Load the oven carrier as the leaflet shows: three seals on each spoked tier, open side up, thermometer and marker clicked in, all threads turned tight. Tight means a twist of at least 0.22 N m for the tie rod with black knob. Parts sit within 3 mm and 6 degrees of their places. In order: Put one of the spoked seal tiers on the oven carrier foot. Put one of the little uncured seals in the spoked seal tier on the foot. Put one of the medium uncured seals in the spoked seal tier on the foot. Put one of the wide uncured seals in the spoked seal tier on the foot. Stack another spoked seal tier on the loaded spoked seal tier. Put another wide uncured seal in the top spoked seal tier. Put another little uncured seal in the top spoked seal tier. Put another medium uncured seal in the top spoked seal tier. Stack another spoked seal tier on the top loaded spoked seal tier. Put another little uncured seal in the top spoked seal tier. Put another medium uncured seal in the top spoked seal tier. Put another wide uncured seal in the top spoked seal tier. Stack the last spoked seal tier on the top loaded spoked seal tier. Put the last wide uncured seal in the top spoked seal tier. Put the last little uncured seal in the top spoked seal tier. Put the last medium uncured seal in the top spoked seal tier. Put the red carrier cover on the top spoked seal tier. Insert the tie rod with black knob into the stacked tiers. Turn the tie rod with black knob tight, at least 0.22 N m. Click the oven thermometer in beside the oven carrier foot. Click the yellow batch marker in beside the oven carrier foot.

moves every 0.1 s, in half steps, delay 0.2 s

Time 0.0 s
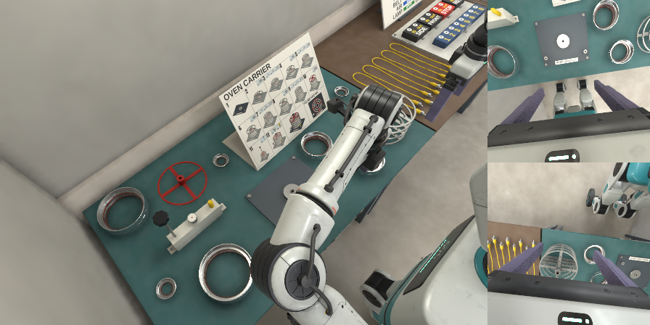C556 R631668400500600500424500434128e694623366 L549663337500600500575500566128e508609276

hold
R474516485488500521500
R433542463470502552500
R406544450459502573500
R391524444455504578500
R386494444454504577500
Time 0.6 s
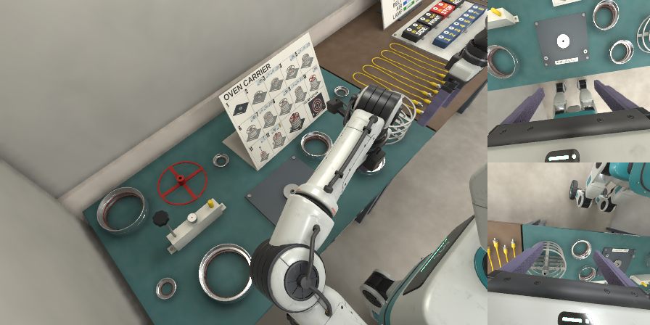C556 R622674395475596486428472437128e698632368 L549663337500600500575500566128e508609276

R388470448452506576500
R387450464450514575500
R385434486448524571500
R383430514446536563500
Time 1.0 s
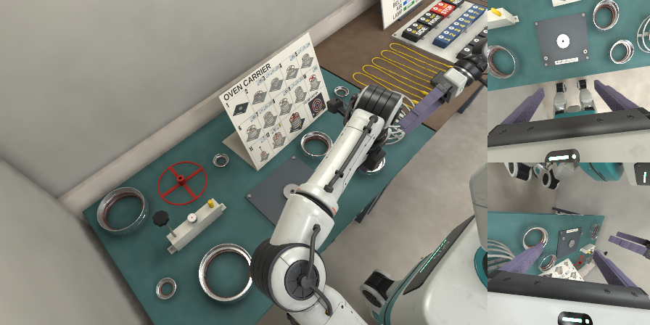C556 R598671384428557460458419460128e702658369 L549663337500600500575500566128e508609276

R382434537441544552500e478564504
R386442535444540542500e466558516
R392448517451530530500e453544527
R398456505456522523500e443542532
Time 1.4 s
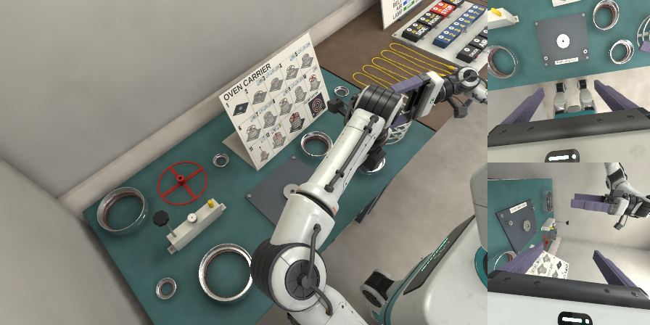C556 R572657387405504471494400506128e700672368 L549663337500600500575500566128e508609276

R406468490463510512500
R416486475472496498500
R421496467479486491500
R423502468483484486500
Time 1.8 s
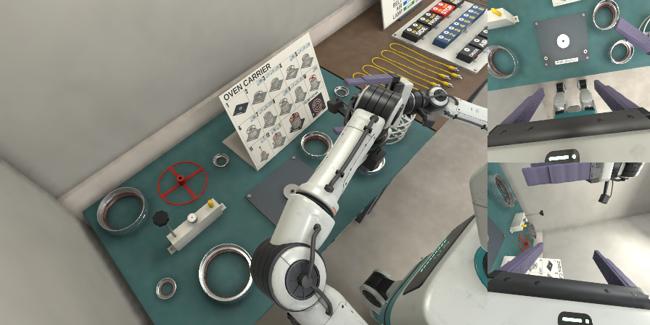C556 R551649386403485483508407535128e687680375 L549663337500600500575500566128e508609276

R427520476488484471500
R435540486494486458500
R441552492499486451500
R451558516503494442500
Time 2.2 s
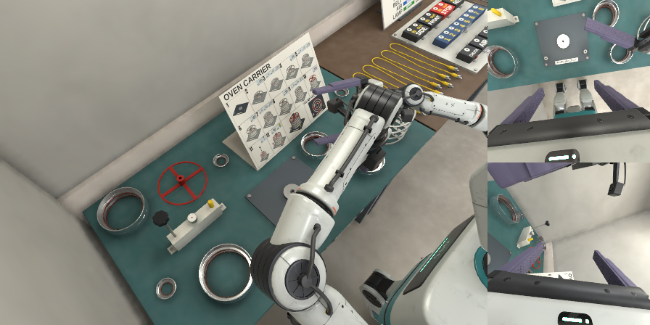C556 R534651379404498472489412545128e672676385 L549663337500600500575500566128e508609276

R471564558510512430500
R501562582517522420500
R545552566520522412500
R590538538523516407500e451388491
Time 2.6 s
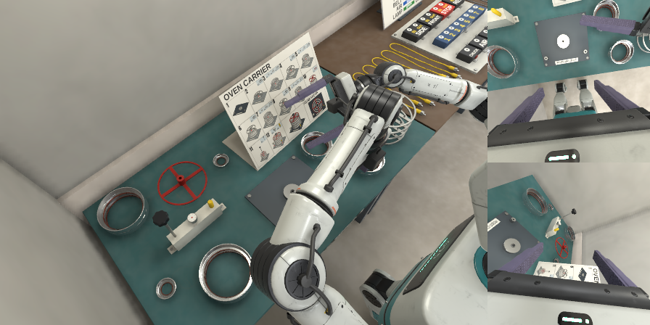C556 R526664386413542473450425543128e657660391 L549663337500600500575500566128e508609276

R633518509525508404500
R662500487524502406500
R667482479521500413500
R648474480517498427500e487426472
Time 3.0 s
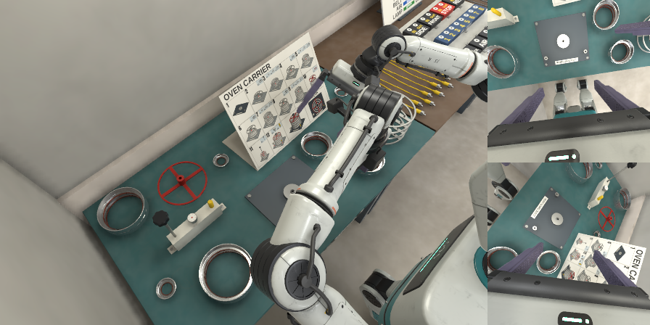C556 R547670392459591491415465539128e646637390 L549663337500600500575500566128e508609276

R587482485507498457500e494448479
R530494494501498484500
hold
hold
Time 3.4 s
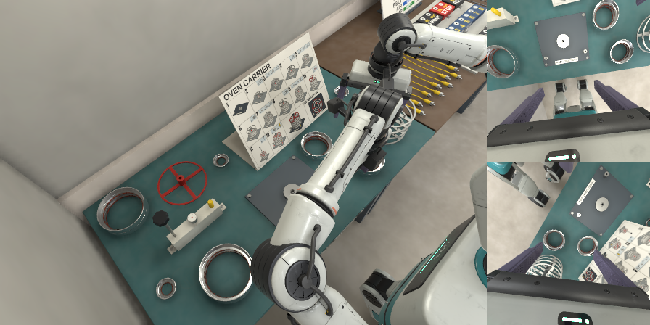C556 R572666389499600501407499538128e644623385 L549663337500600500575500566128e508609276

hold
hold
R499502497
hold
hold
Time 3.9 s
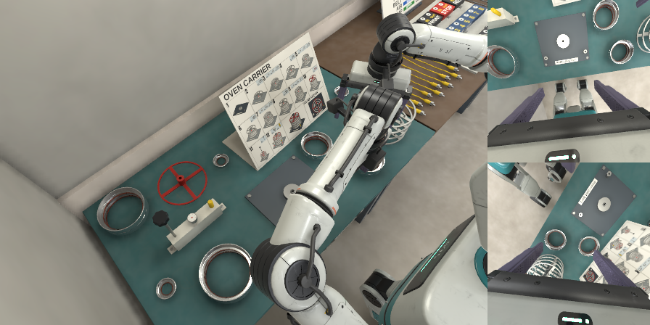C556 R572666389500600500407500537128e643623385 L549663337500600500575500566128e508609276

hold
R500496500 L500494500
R500482500e500482500 L500482500e500482500
R498464499e500464500 L500464500e500464500
R499452497e498454499 L500452500e500454500
